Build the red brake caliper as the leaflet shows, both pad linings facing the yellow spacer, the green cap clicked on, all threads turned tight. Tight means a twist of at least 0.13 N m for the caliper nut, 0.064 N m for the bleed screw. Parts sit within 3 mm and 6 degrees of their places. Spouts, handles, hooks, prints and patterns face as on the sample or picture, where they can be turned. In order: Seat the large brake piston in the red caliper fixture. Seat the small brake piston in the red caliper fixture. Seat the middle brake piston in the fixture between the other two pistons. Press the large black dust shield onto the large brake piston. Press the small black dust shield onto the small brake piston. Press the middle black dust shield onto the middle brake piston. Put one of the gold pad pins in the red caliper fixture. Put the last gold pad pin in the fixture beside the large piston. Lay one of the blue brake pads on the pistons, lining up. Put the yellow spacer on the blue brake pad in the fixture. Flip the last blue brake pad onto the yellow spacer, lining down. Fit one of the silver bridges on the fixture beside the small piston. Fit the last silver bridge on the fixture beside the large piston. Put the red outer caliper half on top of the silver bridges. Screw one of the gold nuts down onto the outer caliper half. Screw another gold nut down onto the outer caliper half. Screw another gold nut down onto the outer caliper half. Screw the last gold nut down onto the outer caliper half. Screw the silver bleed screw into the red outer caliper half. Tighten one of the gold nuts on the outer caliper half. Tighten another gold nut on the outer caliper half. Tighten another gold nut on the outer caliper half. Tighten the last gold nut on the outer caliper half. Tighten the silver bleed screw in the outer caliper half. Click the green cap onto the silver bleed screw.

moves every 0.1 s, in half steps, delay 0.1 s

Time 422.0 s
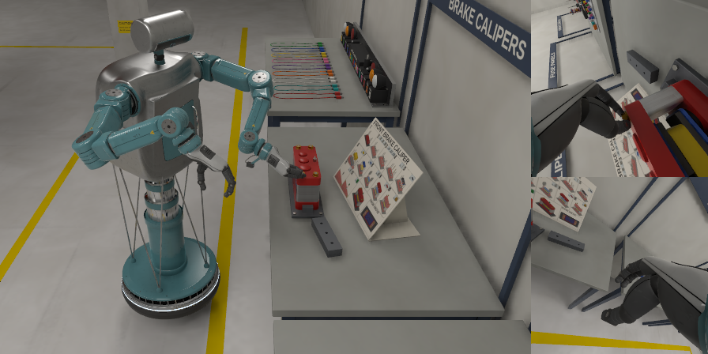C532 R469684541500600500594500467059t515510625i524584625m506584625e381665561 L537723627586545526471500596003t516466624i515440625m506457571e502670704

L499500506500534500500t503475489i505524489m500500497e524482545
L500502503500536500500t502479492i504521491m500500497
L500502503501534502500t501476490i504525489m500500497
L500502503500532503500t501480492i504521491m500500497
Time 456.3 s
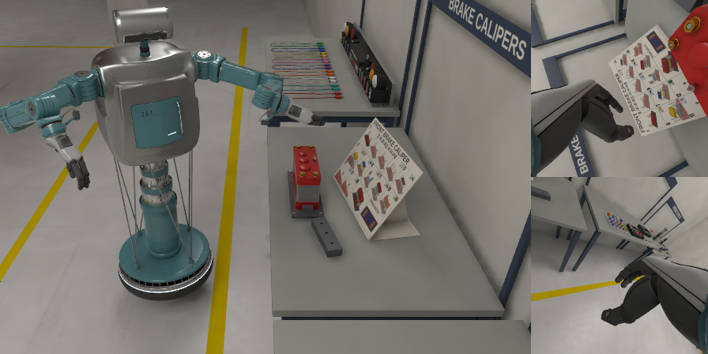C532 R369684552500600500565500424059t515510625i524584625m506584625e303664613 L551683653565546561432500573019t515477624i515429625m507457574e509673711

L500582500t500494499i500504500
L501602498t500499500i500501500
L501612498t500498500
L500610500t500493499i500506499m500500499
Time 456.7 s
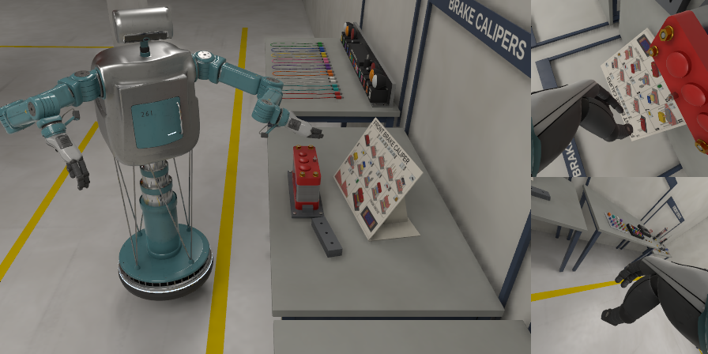C532 R369684552500600500565500424059t515510625i524584625m506584625e303664613 L551699653565545561432500573014t516473624i515431625m507457574e509681713

L500592500t500499500i500501500m500500501
L498568499t500494499i500506499m500500499
L498536499t500504501i500498501m500500501
hold
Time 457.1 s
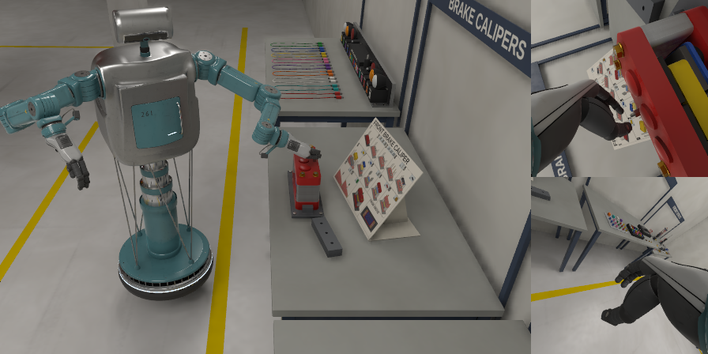C532 R369684552500600500565500424059t515510625i524584625m506584625e303664613 L550719652565545561432500573009t516469624i516434624m507457573e506690713

hold
hold
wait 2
L502498501
hold
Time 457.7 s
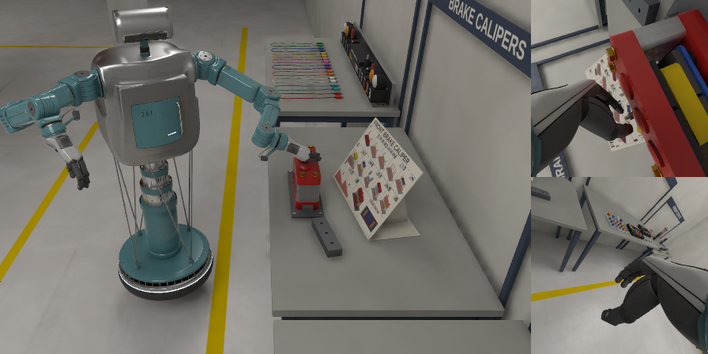C532 R369684552500600500565500424059t515510625i524584625m506584625e303664613 L550720652565546561432500573014t515473625i516432626m507457574e506690713

hold
hold
L503510499502486501500t500494500i500505500
L503520497502472501500
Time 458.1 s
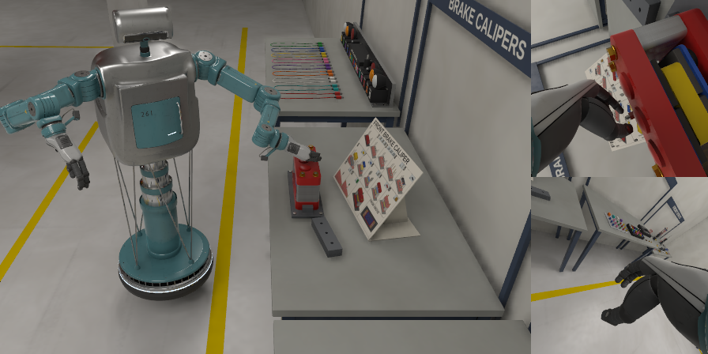C532 R369684552500600500565500424059t515510625i524584625m506584625e303664613 L551720653563545563429500571013t516473625i516432626m507457574e505690711

L500520496501478498500t500494500i500506500
L499512497t499495500i500506500
Lt499499500i500506500
Li501506500
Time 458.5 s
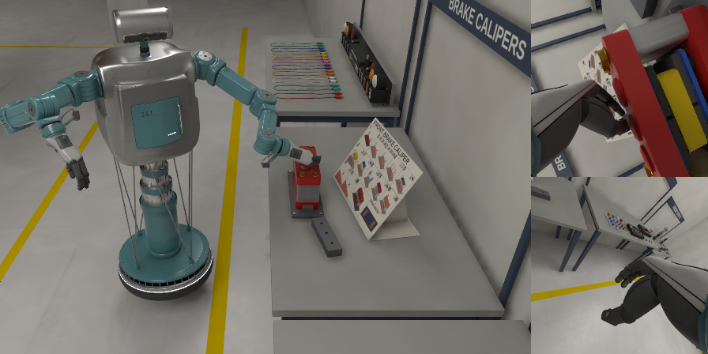C532 R369684552500600500565500424059t515510625i524584625m506584625e303664613 L551723652557545569423500563005t515467625i516439626m507457574e502692706

Li501506500
Lt501490497i501508497
Lt503475491i504521491m500500497
Lt505463483i507532482
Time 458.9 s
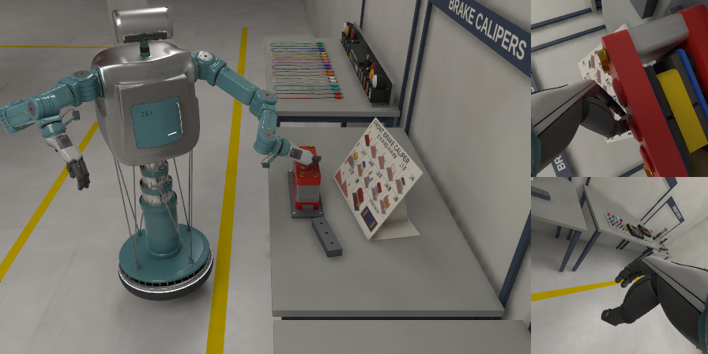C532 R369684552500600500565500424059t515510625i524584625m506584625e303664613 L551723652557545569423500564002t515467625i516442626m507457574e502692706

Lt505462481i505535479m500500497
L497506497i501535478m500500497
L497502497499508502500t505463481i506535479m500500497e510494512
L496500499499518502500m500500497
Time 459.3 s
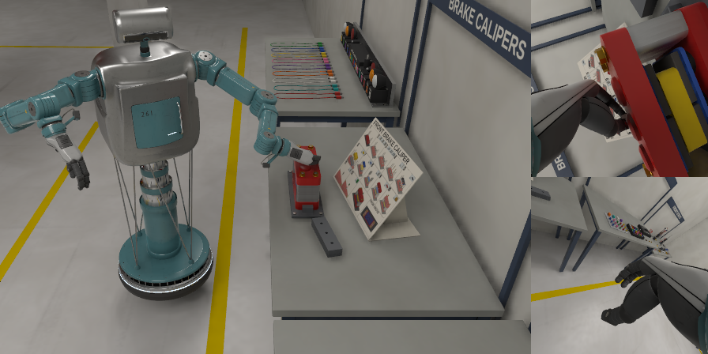C532 R369684552500600500565500424059t515510625i524584625m506584625e303664613 L551723653557545569423500564000t514465624i517443625m507457570e502692707

L496500500500526500500m500500497
L494500500502528501500
L494498500500530500500m500500497
L494498500499534502500
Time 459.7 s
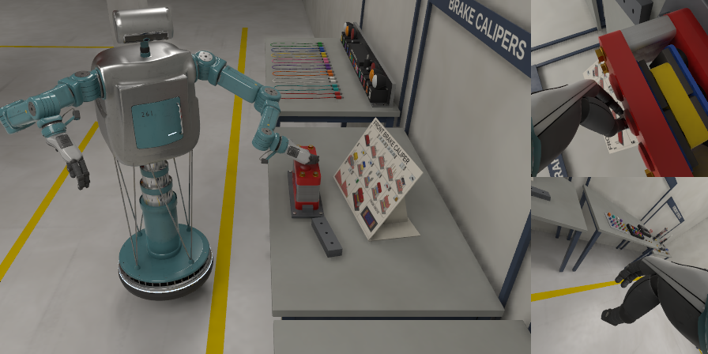C532 R369684552500600500565500424059t515510625i524584625m506584625e303664613 L551723653570544556437500578000t515463624i516444625m507456566e507691717

L490498498499536502500m500500497
L488498498499538502500
L488500498500540500500
L487500499500540500500m500499499
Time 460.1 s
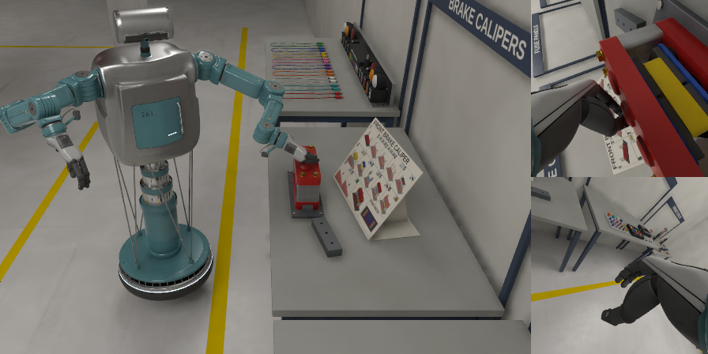C532 R369684552500600500565500424059t515510625i524584625m506584625e303664613 L552723654582545537459500591000t515462623i516445625m507456564e511689729

L487498499501542503500
L485498499501542503500
L485498499499542502500
L485500501500540500500t505468483
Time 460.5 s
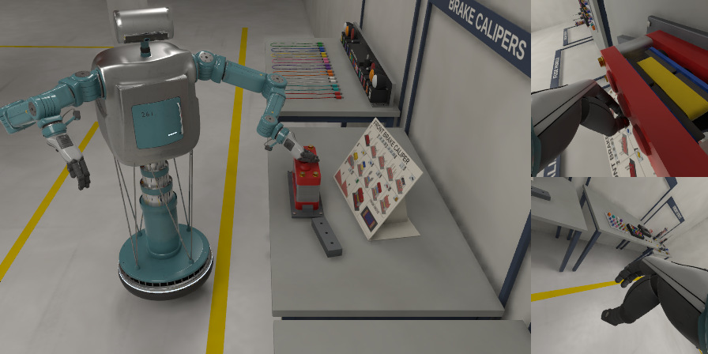C532 R369684552500600500565500424059t515510625i524584625m506584625e303664613 L552723654588545517482499598000t515461623i516445625m507455563e513686739

L483500500500538500500
L483498500499538502500
L482498502499536502500
L480498501499532502500
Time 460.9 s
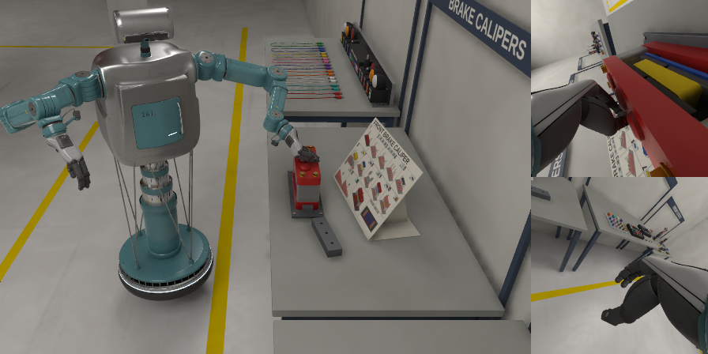C532 R369684551500600500565500424059t515510625i524584625m506584625e303664613 L553723654589545491510499600000t516459622i516445625m507455563e514681752

L480498501501530503500
L480498501501526503500t505471485
hold
L478500500500508500500t504471484
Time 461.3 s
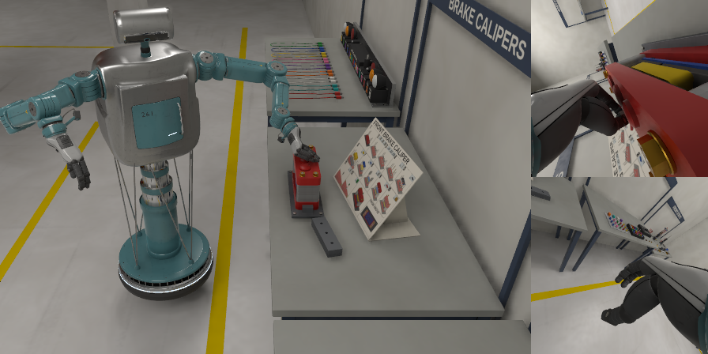C532 R369684551500600500565500424059t515510625i524584625m506584625e303664613 L553723654587545478525499597000t516458622i516445625m507455563e514679756

hold
hold
hold
L478498500t502485493i503518492
L478496500t500501500i500501500
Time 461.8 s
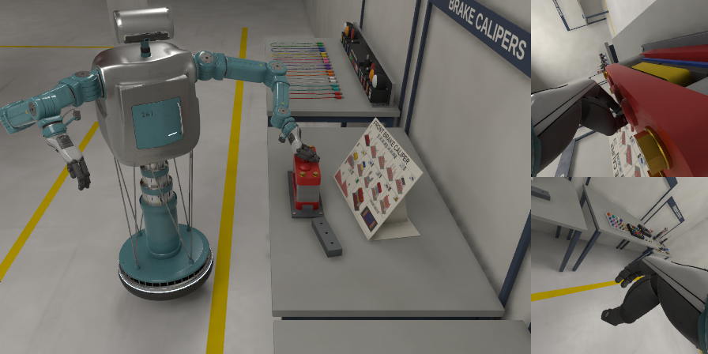C532 R369684551500600500565500424059t515510625i524584625m506584625e303664613 L553723654587545478526499597000t515458622i517445625m507455563e514679757

Li499499500
Lt499501500i497500499
Lt501499499i499500499
Lt501499499i500500499
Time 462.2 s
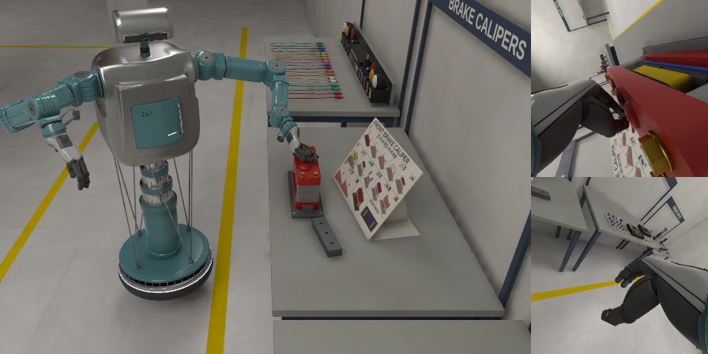C532 R369684552500600500565500424059t515510625i524584625m506584625e303664613 L551723654586545477526499597000t514463623i516441626m507455563e513679757

Lt502507500i500493499m500500502
L494496500t502510500i500491499m500501507
L496486499t502512501i499490500m499500506
L500476500t501507501i500496501m499500503
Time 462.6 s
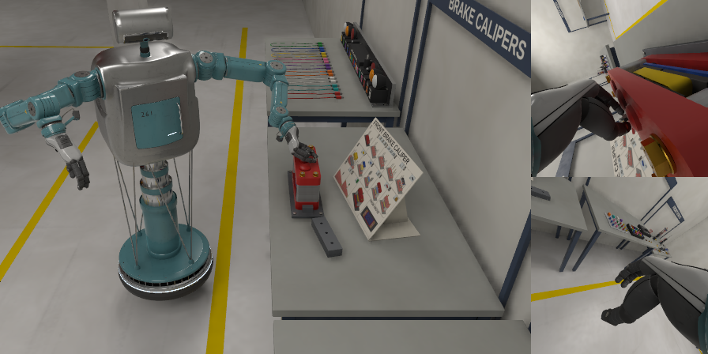C532 R368684552500600500565500424059t515510625i524584625m506584625e303664613 L550722654586545477527499596013t515472623i515432625m507456568e513678757

L500480500t500502501i500500501m500500502
Lm500500502
hold
Lm500500502
Lm500500502
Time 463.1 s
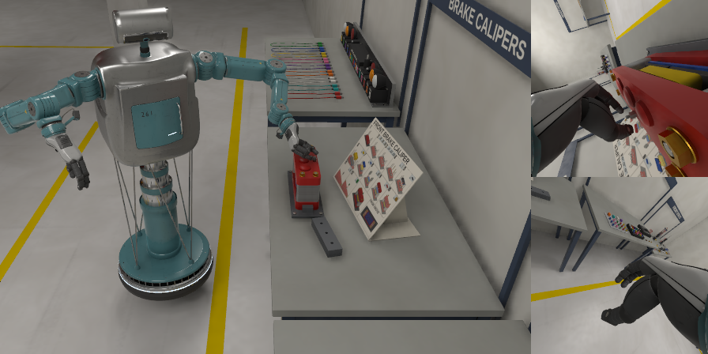C532 R369684552500600500565500424059t515510625i524584625m506584625e303664613 L550719654586545477527499596015t516475624i516432626m506456572e514677757

Lm500500502
Lm500500502
L500502500m500500502
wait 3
Lt500501500i500498500m500500501
Lt499509502i501489502m499499512
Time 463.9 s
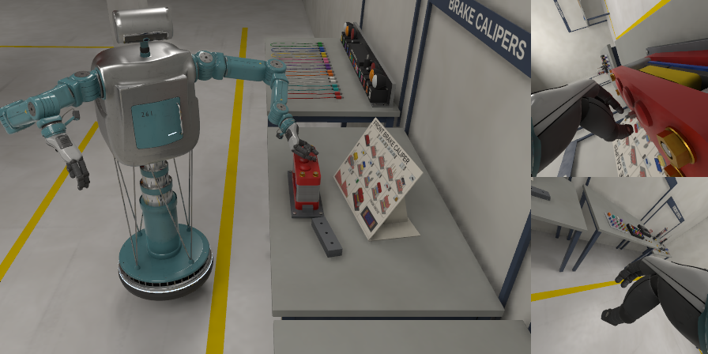C532 R369684552500600500565500424059t515510625i524584625m506584625e303664613 L550720654586545477527499596016t516475624i516432626m506456574e514677757

Lt499522502i503477502m498487534
Lt500532499i506469499m497459547
Lt500529497i506473497m500440539
Li506484496m502454518
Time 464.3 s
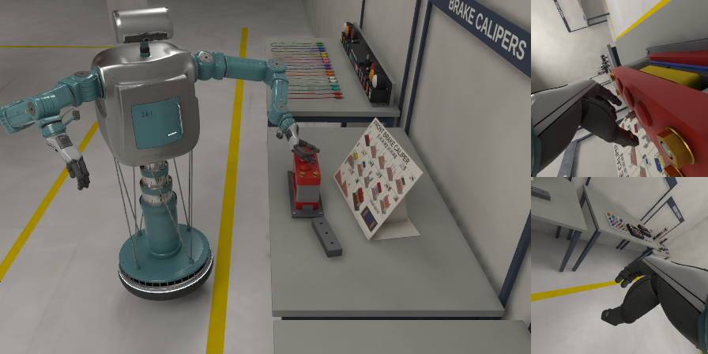C532 R369684552500600500565500424059t515510625i524584625m506584625e303664613 L550720654586545477527499596076t515503625i521401626m504423622e514677757

Lt500509498i503493498m503471503
hold
hold
L505484504499500502500t500495501i500510501m500509500
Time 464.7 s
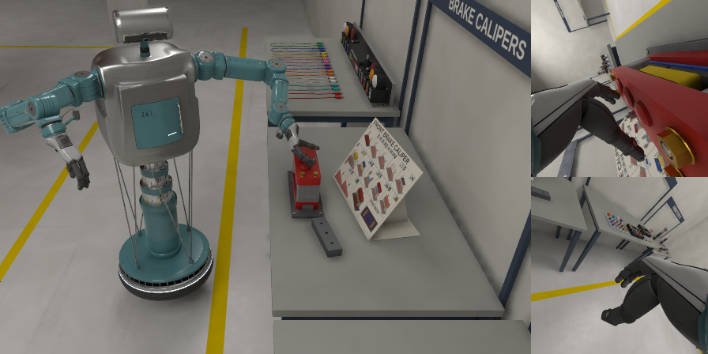C532 R369684552500600500565500424059t515510625i524584625m506584625e303664613 L550720654586545477527499596096t515512623i524394624m507395625e514677757

L511464511498498506500t500489501i500516501m500512500
L519444518492494516500t500487501i500515501m500512500
L527434525488488527500t500487500i500512500m500511500
L537424531483482539500t500488500i500513500m500512500
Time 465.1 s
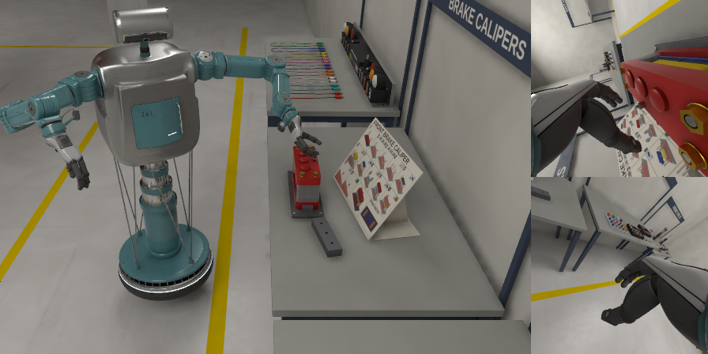C532 R369684552500600500565500424059t515510625i524584625m506584625e303664613 L554710657582553478522507597074t515499624i523411625m507408625e513672762

L542418535483476545500t500488500i500512500m500512500
L543414538482474547500t500487500i500512500m500512500
L542416537485472546500t500489500i500511500m500512500
L539422534488474543500t500490500i500505500m500511500
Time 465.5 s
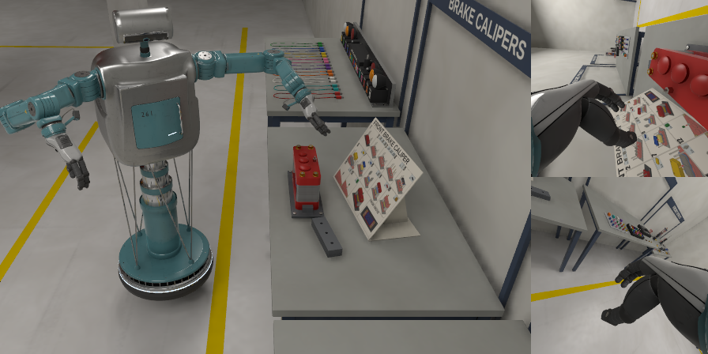C532 R369684552500600500565500424059t515510625i524584625m506584625e303664613 L562693665564575484499522597045t515484624i523426625m507423626e512667765

L532432529490476537500t500491500i500505500m500505500
L526446523493484523500t500497500m500504500
L519460518498492512500t500497500
L511478511m500503500
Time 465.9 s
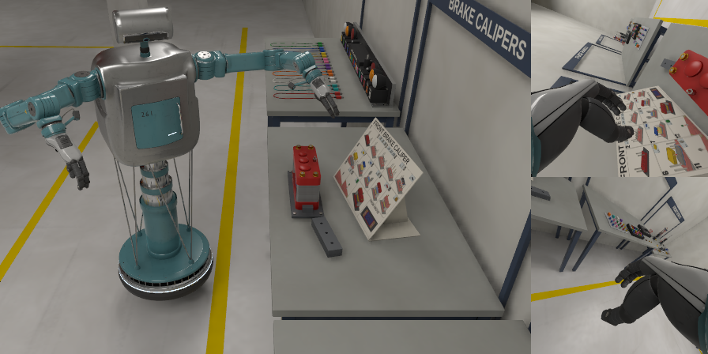C532 R369684552500600500565500424059t515510625i524584625m506584625e303664613 L567681670551585486483525595032t515478624i523431625m506430626e513665764

L503492503499498502500t501493499i500504500m500504499e501490503
Lt500499500i500501500m500501500
L500500500i500499500m500499500
hold
